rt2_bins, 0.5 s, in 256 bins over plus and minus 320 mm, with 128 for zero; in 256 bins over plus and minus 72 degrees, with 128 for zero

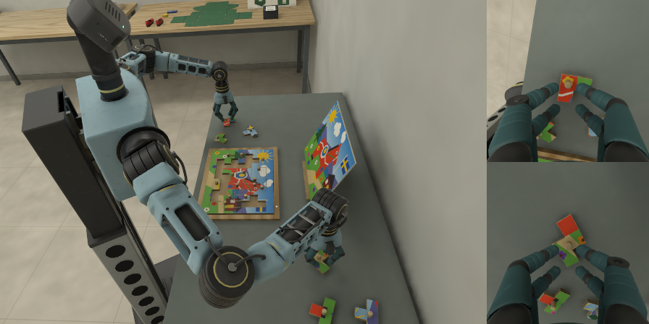R 418 -412 44, 0 0 -100, 96 -29 0, 24, tips 18 -20 131, 19 20 131, -19 19 131, -19 -19 131. L 467 382 43, 0 0 -100, 98 -18 0, 24, tips 19 20 131, 19 -20 131, -19 -20 131, -19 20 131. Base. Camera 68 -788 855, 27 69 -67, 90 -43 -8

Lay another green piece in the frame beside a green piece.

0 128 127 126 128 128 128 200 128 128 128 128 128 128 128 128 128 128 128 128 128 127 128 128 128 128 199 128 128 128 128 128 128 128 128 128 128 128 128 128 128 128
